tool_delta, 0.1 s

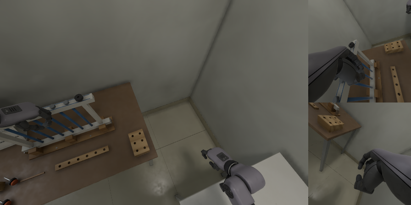R 275 748 92, 0 100 0, -45 0 89, 7, tips 16 31 108, 22 62 110, 5 44 74, -11 40 66, -27 38 59. L -426 500 190, 0 100 0, -63 0 -78, 10, tips 15 -33 124, 21 -58 125, 5 -59 125, -12 -43 56, -28 -41 51. Base. Head -6 60. Camera 854, 0 87 50, 100 0 0

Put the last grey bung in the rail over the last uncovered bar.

R500500500500500500500t500500500i499499500m500500499r500500500l500500500 L456524470500500500490t502475490i499512496m500514493r500501501l500501501 B500500500
